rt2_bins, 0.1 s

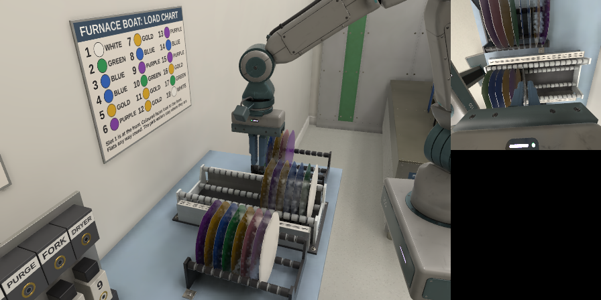R 499 66 206, 0 0 -100, 99 -17 0, 8. Base. Camera 404 749 572, 22 -87 -44, -97 -22 -5

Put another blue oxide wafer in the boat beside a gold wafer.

0 133 144 128 128 128 128 234 128 128 128
